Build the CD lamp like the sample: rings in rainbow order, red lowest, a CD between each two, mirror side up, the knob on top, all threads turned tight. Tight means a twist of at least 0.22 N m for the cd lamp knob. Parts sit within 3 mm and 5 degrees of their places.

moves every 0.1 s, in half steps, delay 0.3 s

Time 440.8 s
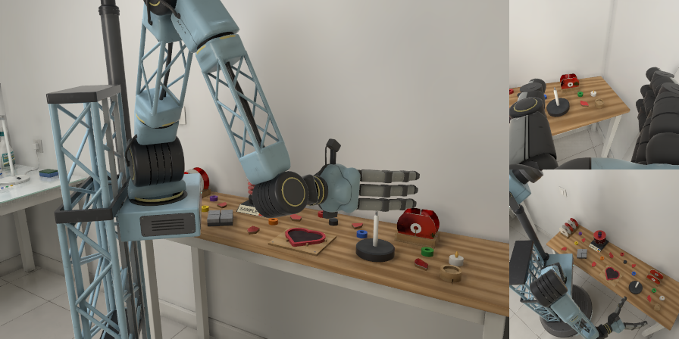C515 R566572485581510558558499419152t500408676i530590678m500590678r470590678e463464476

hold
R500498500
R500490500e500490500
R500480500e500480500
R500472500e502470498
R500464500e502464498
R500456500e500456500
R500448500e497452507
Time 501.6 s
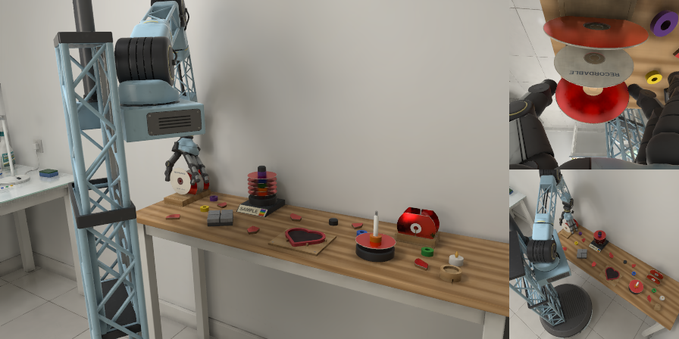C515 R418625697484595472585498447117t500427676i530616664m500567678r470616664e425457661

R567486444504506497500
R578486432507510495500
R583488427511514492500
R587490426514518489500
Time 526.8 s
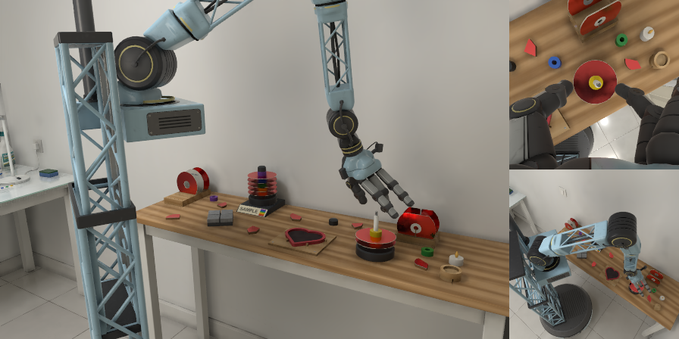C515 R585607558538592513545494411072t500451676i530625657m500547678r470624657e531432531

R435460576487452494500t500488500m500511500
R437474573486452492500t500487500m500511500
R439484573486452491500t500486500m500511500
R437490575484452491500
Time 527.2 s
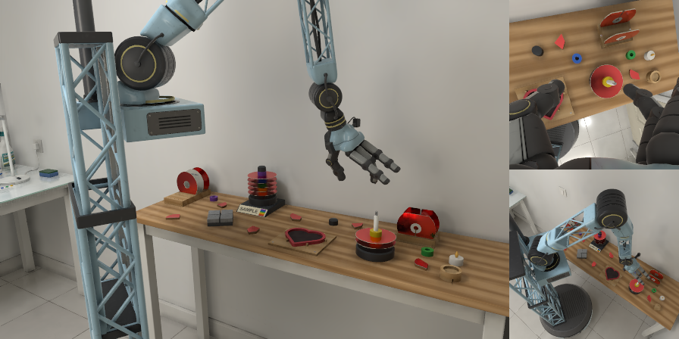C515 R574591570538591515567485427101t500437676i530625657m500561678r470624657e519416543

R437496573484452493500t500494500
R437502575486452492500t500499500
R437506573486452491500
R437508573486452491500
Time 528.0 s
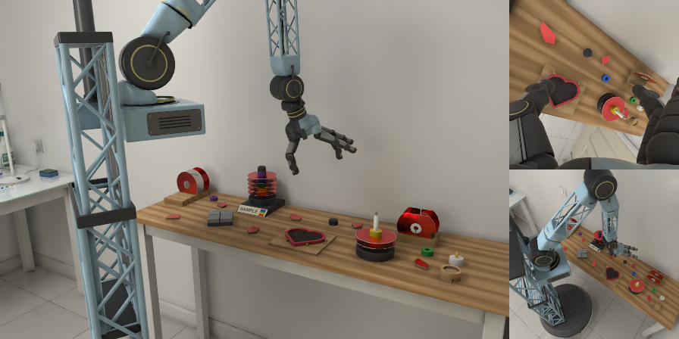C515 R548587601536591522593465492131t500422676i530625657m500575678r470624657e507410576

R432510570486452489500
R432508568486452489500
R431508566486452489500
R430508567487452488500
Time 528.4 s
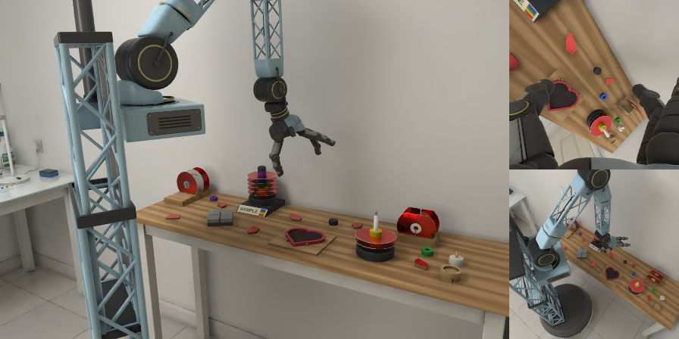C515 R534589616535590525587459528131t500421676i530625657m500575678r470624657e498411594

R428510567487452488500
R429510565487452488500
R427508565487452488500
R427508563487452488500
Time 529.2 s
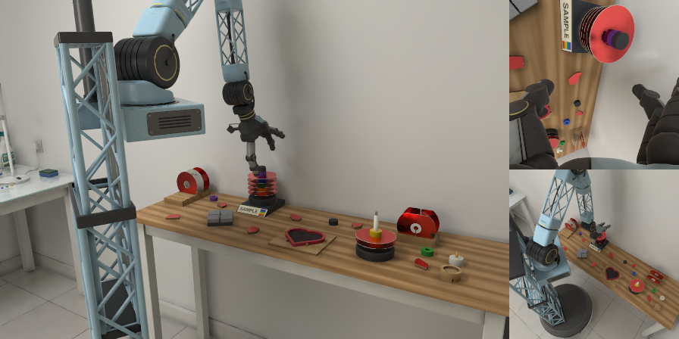C515 R505593645530590531538459583131t500421676i530625657m500575678r470624657e469415624

R422510560489452486500
R422508558489452486500
R421508556489454486500e397516526
R421508556489454486500e398516520
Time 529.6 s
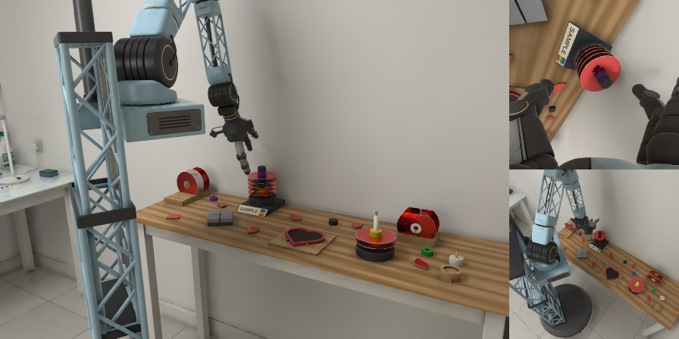C515 R489595658528590532502466594131t500421676i530625657m500575678r470624657e449418634

R421510554489452486500e399518516
R421508556489452486500e404518509
R417508555491452485500
R412512558491454485500
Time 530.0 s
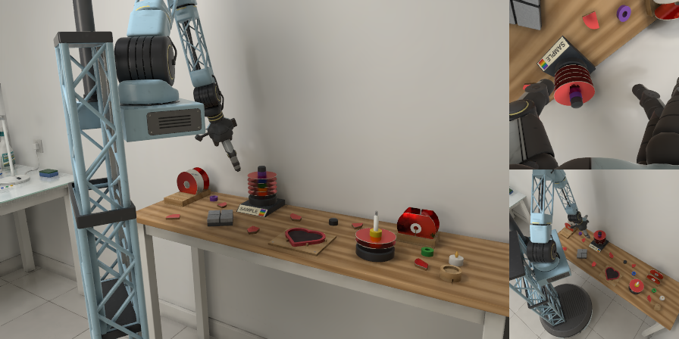C515 R475596668526590534471474592131t500421676i530625657m500575678r470624657e429421639

R408514563491456485500
R406516563491462487500
R406516563494468489500
R408520563496474491500
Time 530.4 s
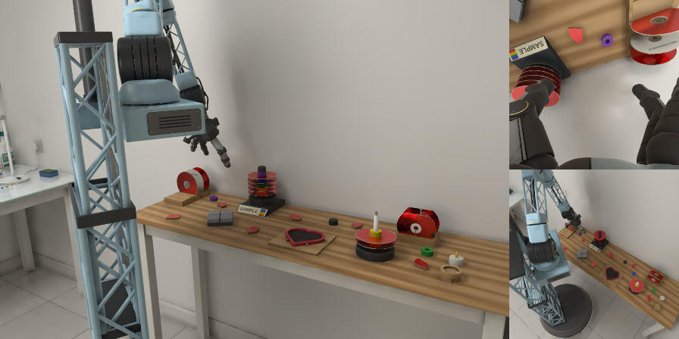C515 R458598680523591535439485578131t500421676i530625657m500575678r470624657e409425641

R410526560497482494500
R417532555499490496500
R437534543500494498500
R460534524
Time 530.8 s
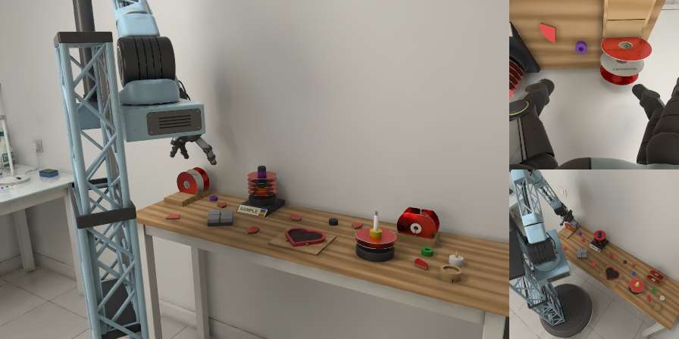C515 R439602694522591536420496559131t500421676i530625657m500576678r470624657e391432640

R482524512
R496512503
hold
hold
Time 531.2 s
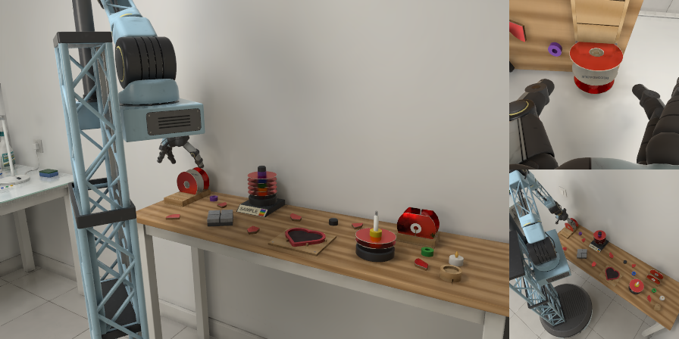C515 R423609705522591536415499553131t500422676i530625657m500576678r470624657e380441642

hold
R500502500
R500516498
R499534496
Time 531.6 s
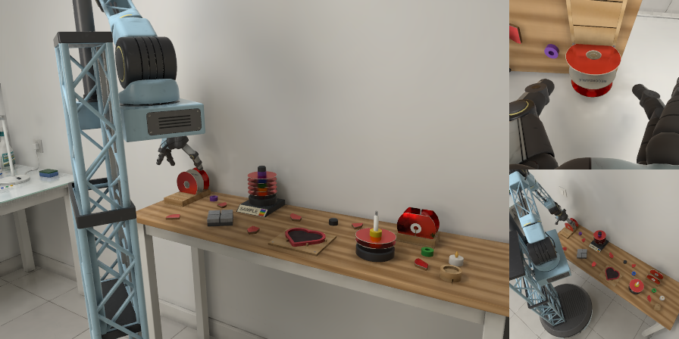C515 R422611705522591536415499553131t500422676i530625657m500576678r470624657e379442642

R499556496
R498570498
R500570498
R500558500
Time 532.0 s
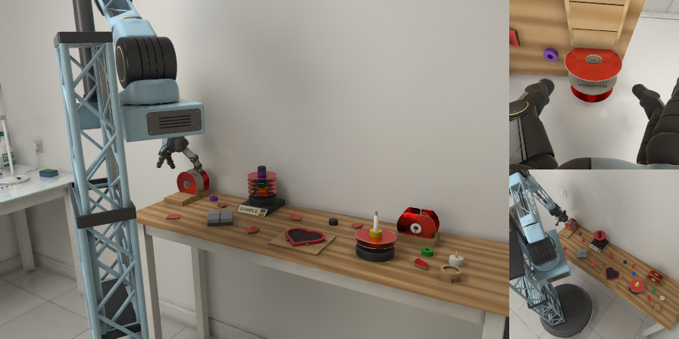C515 R422616705521591536415499553131t500422676i530625657m500576678r470624657e379445644

R502542498
R502530498
R500516498
hold
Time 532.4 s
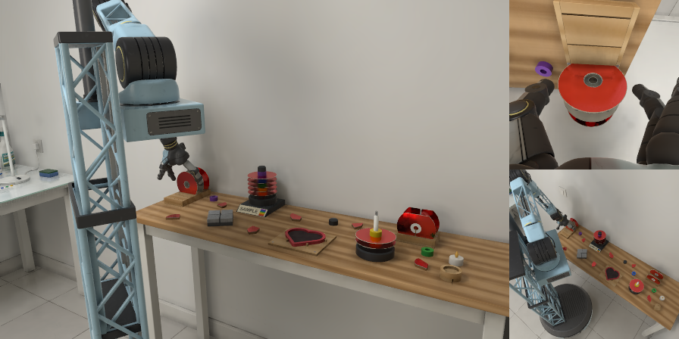C515 R422629705522591536415499553131t500422676i530625657m500576678r470624657e376458649

hold
hold
hold
hold
Rt500504500m500497500
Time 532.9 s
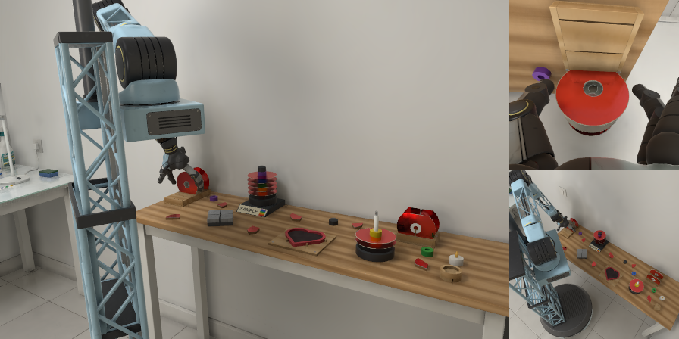C515 R422632704521591536415499553131t500422676i530625657m500576678r470624657e376462650

R500500502t500506500m500494500
Rm500491500
Rm500496500
Rm500496500
Rt500498500m500499500
Rt500499500i500498502m500497500r500497503
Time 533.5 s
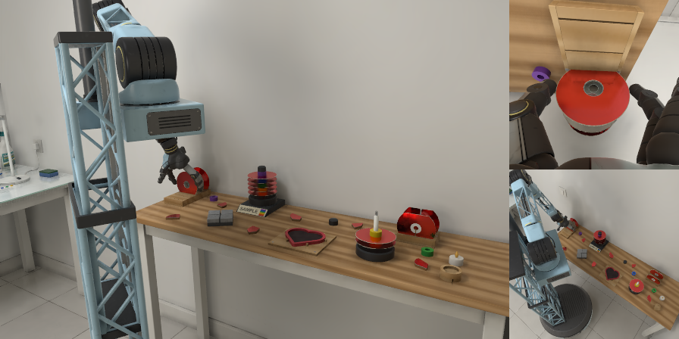C515 R422632705521591536415499553119t500427676i530625657m500569678r470624657e376462650

Rt500502500i500496503m500496500r500496504
Ri500496503m500495500r500495504
Ri500497503r500494505
Rt500503500i500495504
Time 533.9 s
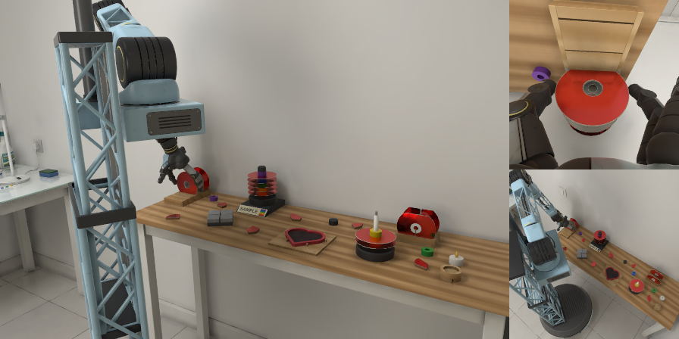C515 R422632705521591536415499553119t500425676i530624658m500567678r470623658e376462650

hold
Ri500497502r500498501
Ri500498501
hold
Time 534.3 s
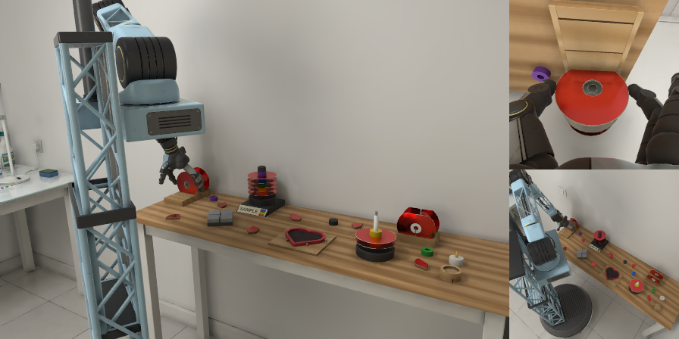C515 R422632705521591536415499553117t500426676i530618663m500566678r470617663e376462650

R500492500
R500482500
R500472500
R502466498
R502460498
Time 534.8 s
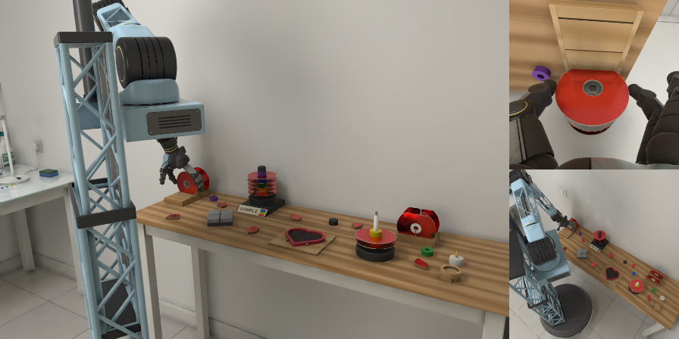C515 R422632705521591536415499553117t500427676i530615664m500566678r470615664e376462650

R500452500
R504438497500502500500
R509416494502506500500
R520400486504512501500
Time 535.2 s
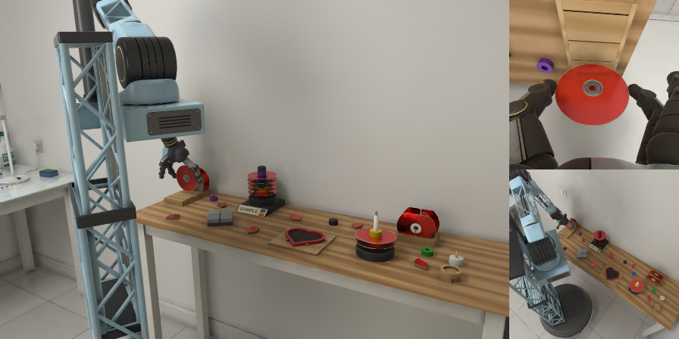C515 R422624705521591536415499553117t500427676i530615664m500567678r470615664e377455648

R535398473505522503500
R554410463509532506500
R568426454512542508500
R579442446516550507500
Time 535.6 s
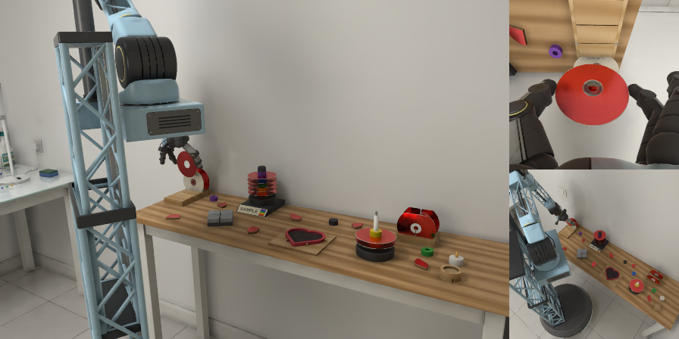C515 R425606703523590537419497558117t500427676i530615664m500567678r470615664e379441641

R583458443518556507500
R583474443520562508500
R579484446522562508500
R577492446524562508500
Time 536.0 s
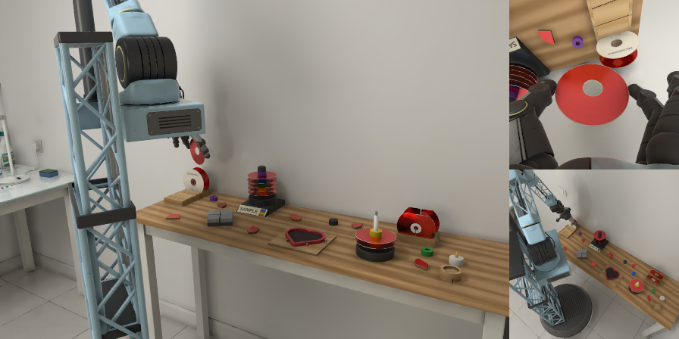C515 R439592693529588538441486579117t500427676i530615664m500567678r470616664e384426633

R577496446524562506500
R577500446524562506500
R577504446525560505500
R577506446527560505500
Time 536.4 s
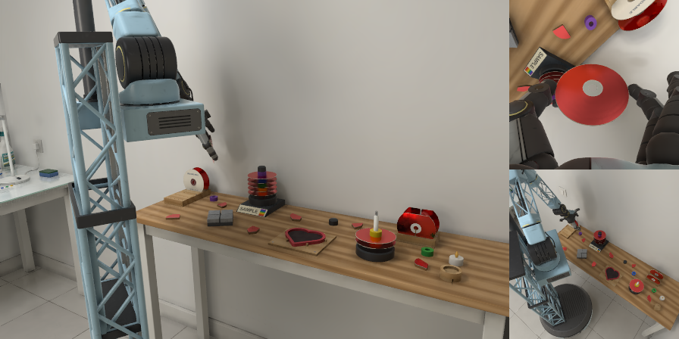C515 R456588681540584536482468593117t500427676i530615664m500567678r470616664e386424632

R577508444527560505500
R577508444527558503500
R577508444529558502500
R576506442529558502500
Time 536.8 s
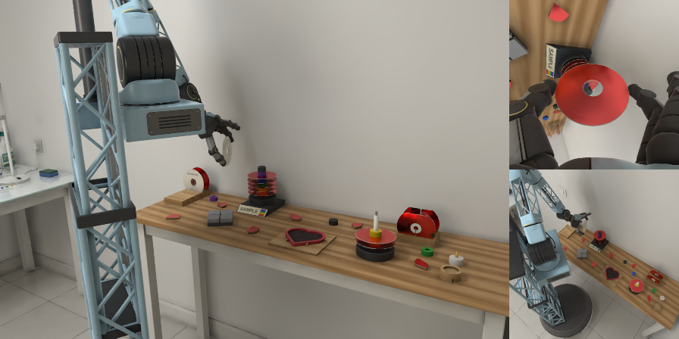C515 R472589670552580531524451584117t500427676i530615664m500567678r470616664e391427637

R576506442531558500500
R574506441533558500500
R574508439532558498500
R573508437532556498500
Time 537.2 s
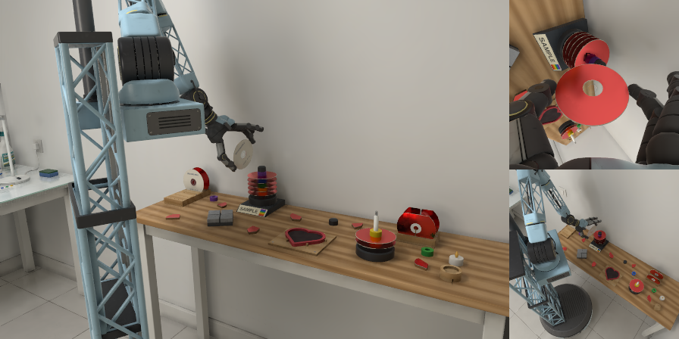C515 R488590658562575524556437554117t500427676i530615664m500567678r470616664e402430643

R573508437532556496500
R573506437534556495500
R573506435535556493500
R572508433535554491500e572528516
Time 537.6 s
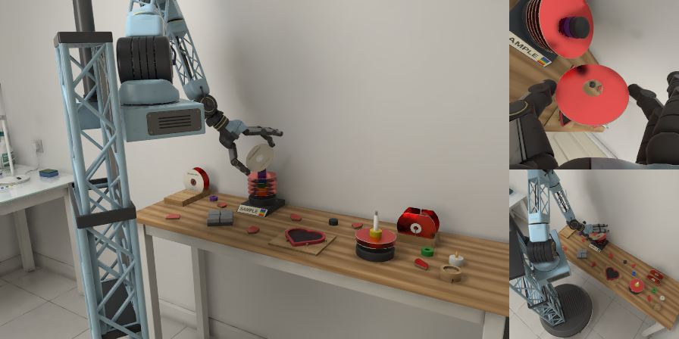C515 R504592645571570513569428511117t500427676i530615664m500567678r470616664e416434648

R570508433535554489500e570530515
R569506434535554489500e573528508
R570506431536554487500e576526505
R570508429536552485500e578530505
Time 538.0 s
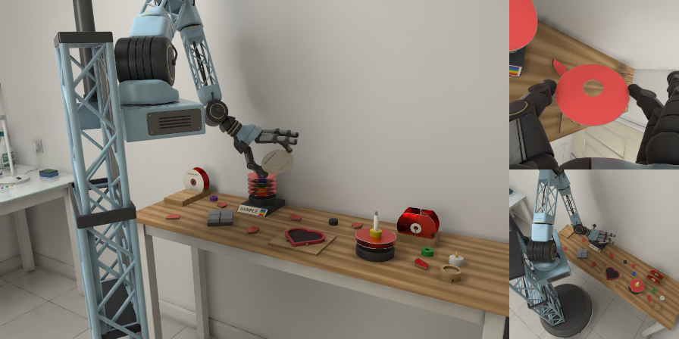C515 R519593631577564500560428465117t500427676i530615664m500567678r470616664e432439652

R569508427535552483500e578530503
R567508428535552481500
R569508425537552479500
R567506426536550477500
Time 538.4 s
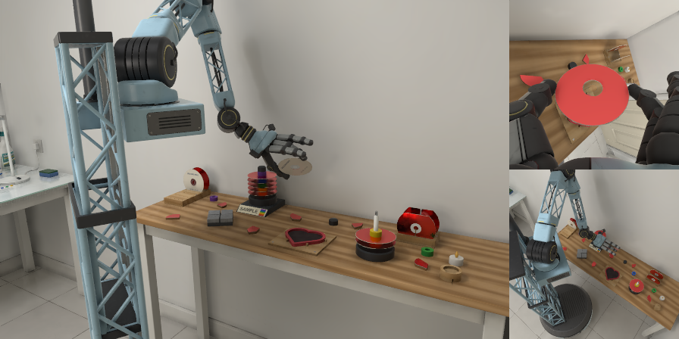C515 R533594616580558486532438429117t500427676i530615664m500567678r470616664e449444653

R569506423534550477500
R568508421534548475500e577534485
R572510419533548473500
R573514416530544474500
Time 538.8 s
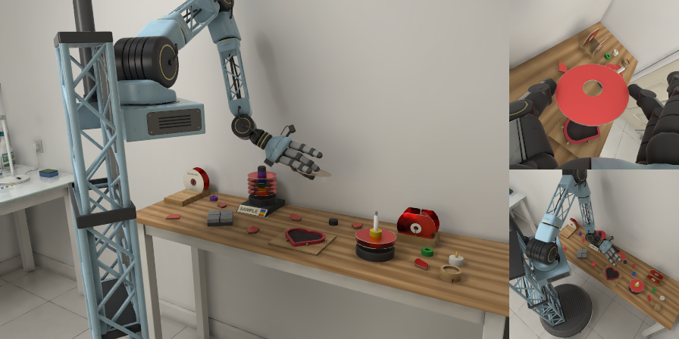C515 R548596600581551470493458410117t500427676i530615664m500567678r470616664e466450651

R575516414526538475500
R574520412520530478500
R573524414515522483500e577548469
R568532419510516488500e572552470
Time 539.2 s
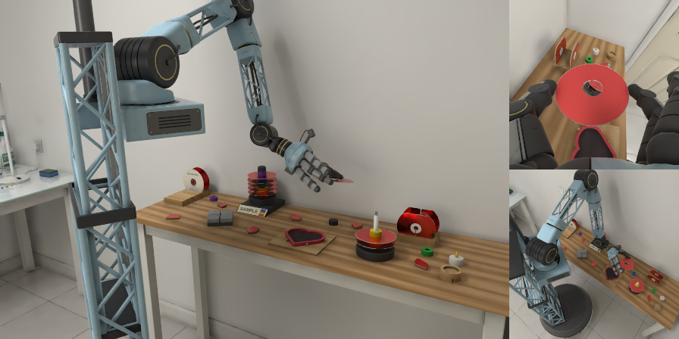C515 R563598583577545454457484411117t500427676i530615664m500567678r470616664e483457647

R561542427507510493500e568558470
R548544444e553554477
R528542466502502500500e536548485
R509530486
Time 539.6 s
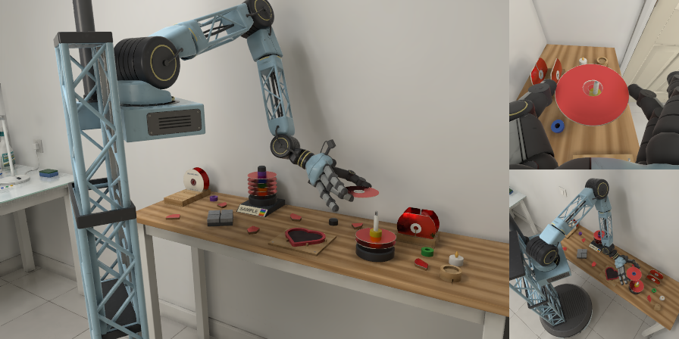C515 R577604565574541447442498418117t500427676i530615664m500567678r470615664e500467640

R502514498
R500502500500498500500
R500500500
hold
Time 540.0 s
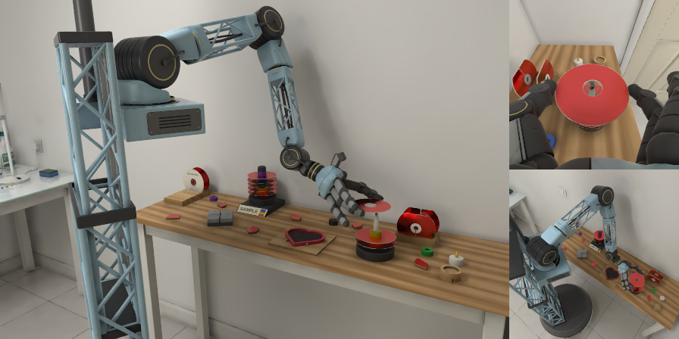C515 R582612558573541446441500420117t500427676i530615664m500567678r470616664e508477637

R506502497
R516502489
R521508484
R518514486
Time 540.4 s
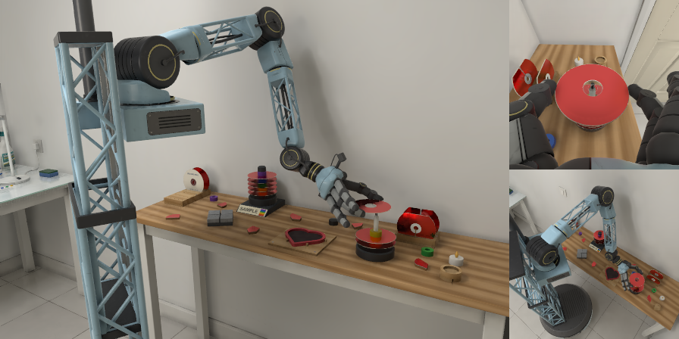C515 R583612558574541446441500419117t500427676i530615664m500567678r470616664e509478637

R509520492
R502522498
R500524500
R500524500
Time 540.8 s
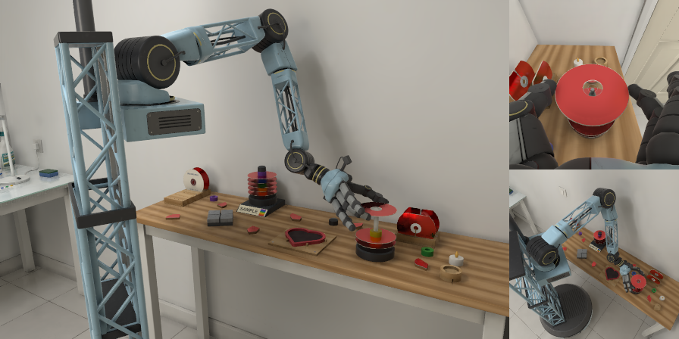C515 R586614556574541446441500419117t500427676i530615664m500567678r470616664e511480635

R500530498
R500538500
R500544500
R500542500e499544506
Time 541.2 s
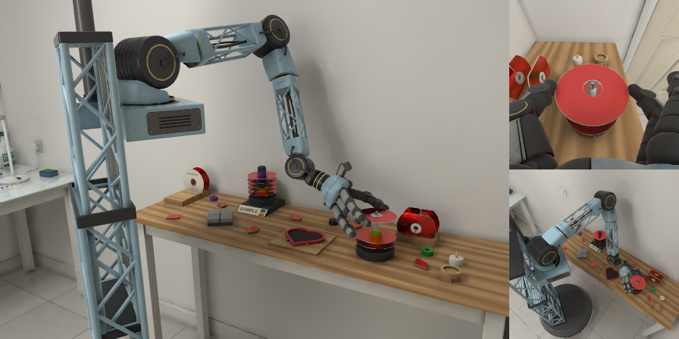C515 R586619556574541446441500419117t500427676i530615664m500567678r470616664e513484635

R500534500e499540504
R498524500e502528500
R498516500500500500500
hold
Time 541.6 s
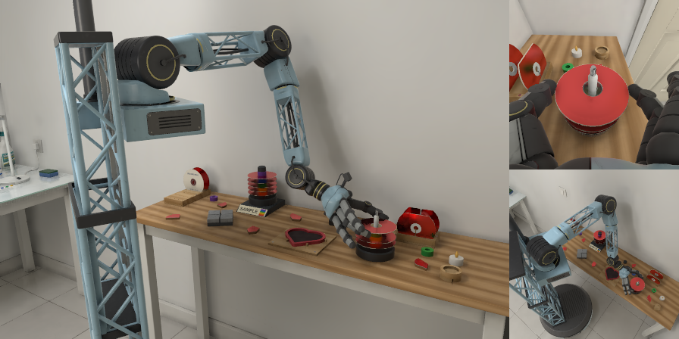C515 R587628556574541446441500419117t500427676i530615664m500566678r470616664e514493635

hold
hold
Rt500501500m500498500
Rt500501500m500500501
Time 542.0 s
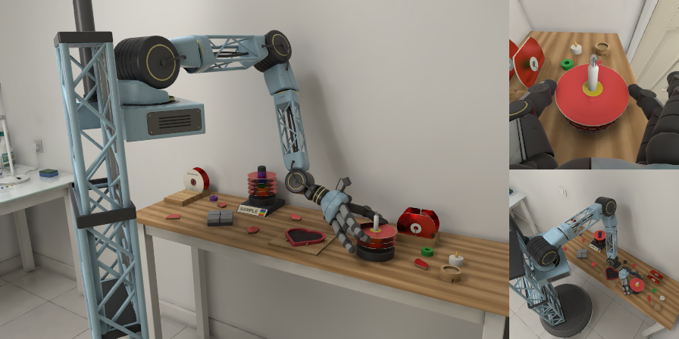C515 R586631556574540446441500419117t500427676i530615664m500566678r470616664e514497635

Rt500499500m500501500
Rt500499500
Rt500498500m500501500
Rt500498500m500501500
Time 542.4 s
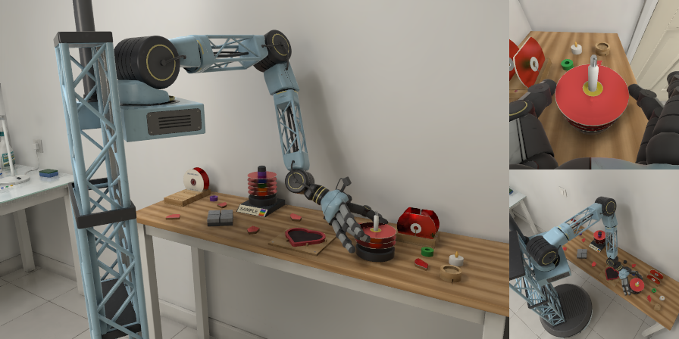C515 R586631556574540446441500419118t500426676i530615664m500567678r470616664e514496635

Rt500495500m500505500
Rt500497500i500505496m500506500r500505497
Rt500499500i500507495r500507495
Rt500502500i500507494r500506495
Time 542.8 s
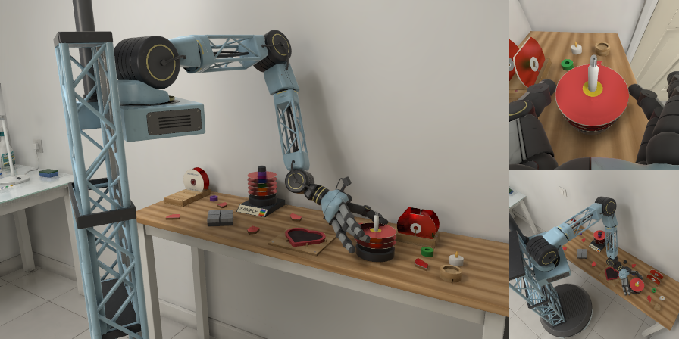C515 R586631556574540446441500419121t500424676i530615664m500569678r470616664e514496635

Ri500505496r500503497
Rr500505496
R502490500r500503497
R502472500r500504496
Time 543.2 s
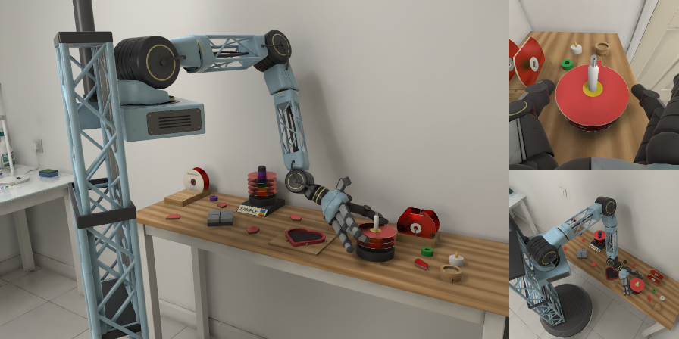C515 R586630556574540446441500419128t500423676i530622659m500574678r470620661e514496635

R506456497500492502500r500502498
R511450496503480506500
R519454492505470507500t500504500i500501500m500497500
R522466490506464509500t500507500m500493500
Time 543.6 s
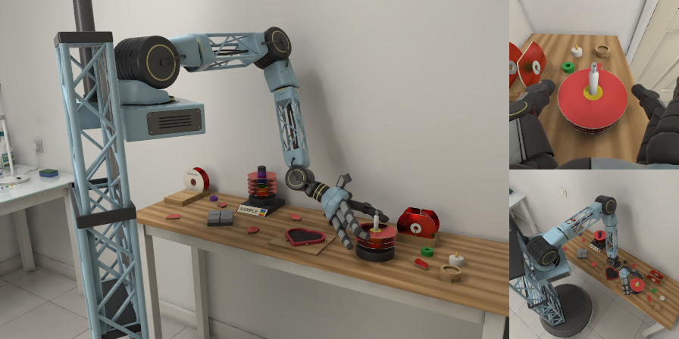C515 R587628556574540446441500419127t500424676i530624657m500574678r470623658e514494635

R521478492504462511500t500510500m500490500
R521484494504462511500t500510500m500489500e539472450
R521488492504462511500t500508500m500489500e539480448
R523490491502462512500t500506500m500489500e541482441
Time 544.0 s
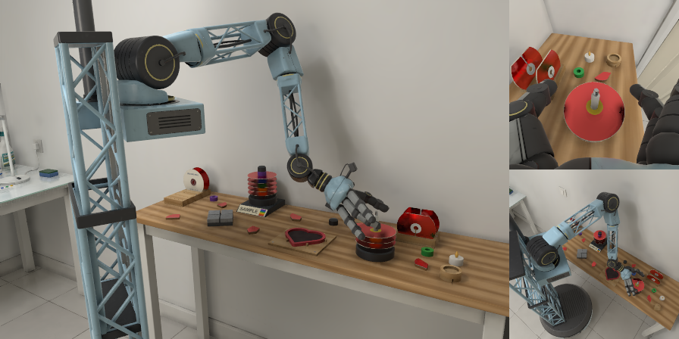C515 R590619555581547465461500408118t500428676i530625657m500569678r470625657e518484630

R525490491502462510500t500506500m500489500e543476439
R525490493502462512500t500507500m500489500e539480439
R523492491500462512500t500508500m500488500
R525492493498462513500t500509500m500488500
